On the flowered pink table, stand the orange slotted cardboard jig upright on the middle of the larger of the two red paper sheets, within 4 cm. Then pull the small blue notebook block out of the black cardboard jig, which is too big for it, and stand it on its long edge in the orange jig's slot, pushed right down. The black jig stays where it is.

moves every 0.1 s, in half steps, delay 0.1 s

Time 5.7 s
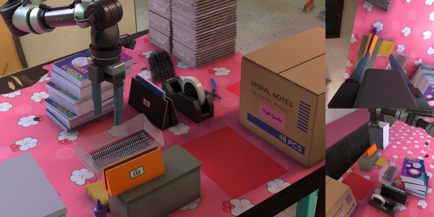C532 R465664496493600494426499567056e408617545

R552554476494530503500
R536556482496524502500e549472505
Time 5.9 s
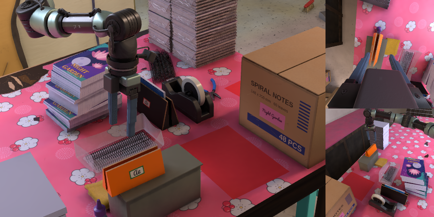C532 R472669493490599493436499577056e418618545

R521552490496516502500e527466503
R507540491498510500500e515500504
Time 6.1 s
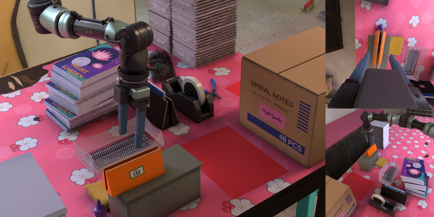C532 R475675492488599492442499582056e425616546

R504526500500504498500e504512500
Re498504498
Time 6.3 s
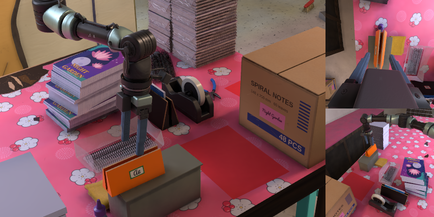C532 R476680491488599493444499583056e427615546

R500500498
hold
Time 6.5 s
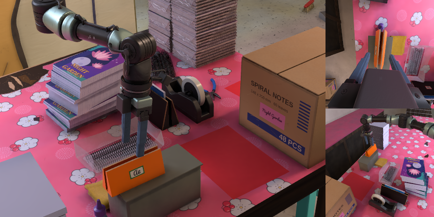C532 R476680491488599492444500583056e427616546

hold
R498524502
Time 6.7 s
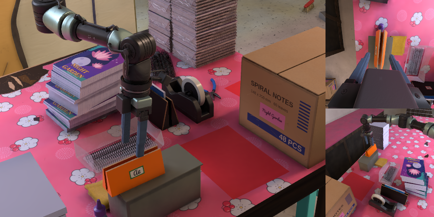C532 R476680491488599492444500583056e427616546

R496546504500500500497
R496552504
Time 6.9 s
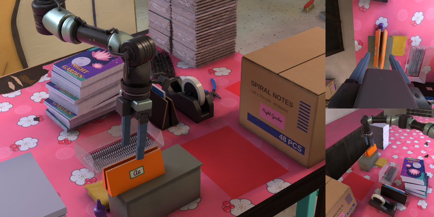C532 R476684492489599492444500583056e427617546

R498548500500500500497
R500542500
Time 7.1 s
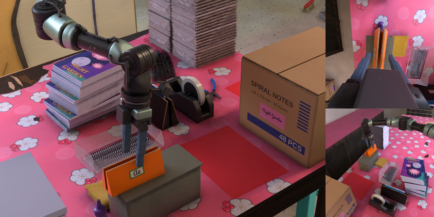C532 R476689492488599492444500583050e426620546

R500534500500500500497
R500518500
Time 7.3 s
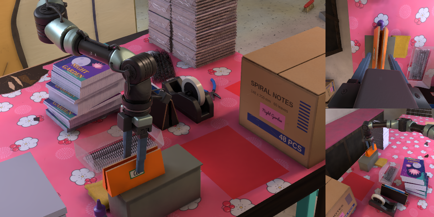C532 R476693492488599492444500583047e427623546

R500506500500500500497
hold
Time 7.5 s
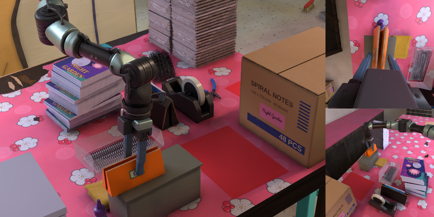C532 R476695492488599492445500583044e427624547

R500500500500500500497
hold
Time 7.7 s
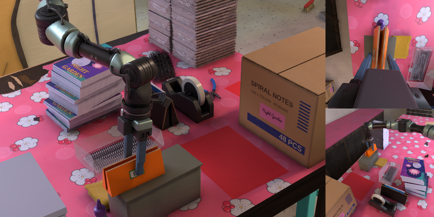C532 R476695492488599492445500583041e427624547

R500500500500500500497
hold
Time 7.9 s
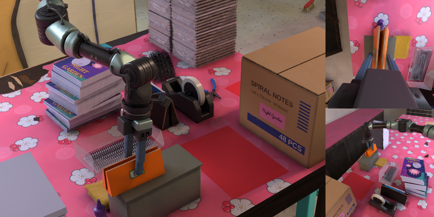C532 R476695492488599492445500583038e427624547

R500500500500500500497
hold
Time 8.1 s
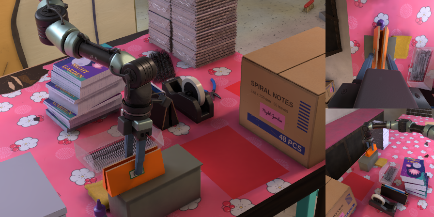C532 R476695492488599492445500583035e427624547

R500500500500500500497
hold
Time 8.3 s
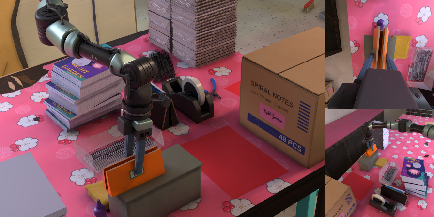C532 R476695492488599492445500583033e427624547

R500500502500500500497
hold
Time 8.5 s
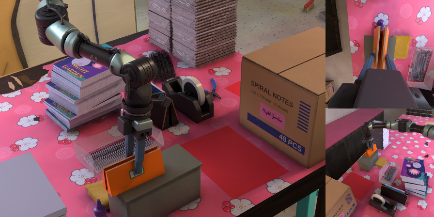C532 R476695492488599492445500583032e427624547

hold
hold
R506474503500494500500
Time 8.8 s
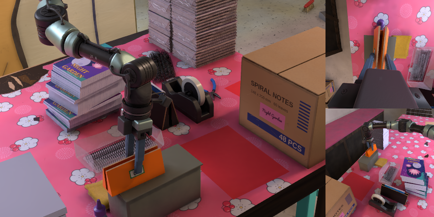C532 R476695492488599492445500583032e427624547

R517452512500488500500
R540458534500478500500e504474498
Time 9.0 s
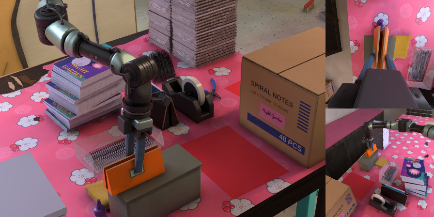C532 R476693492488599492443500582032e427623546

R562478553500466500500e512482501
R578492564500456500500
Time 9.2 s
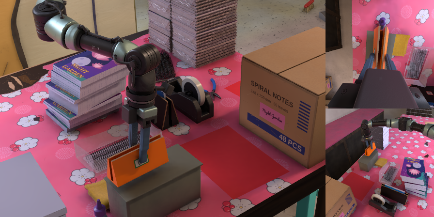C532 R480688495489599491437500578032e427620546

R582498567500452500500
R580500565500450500500
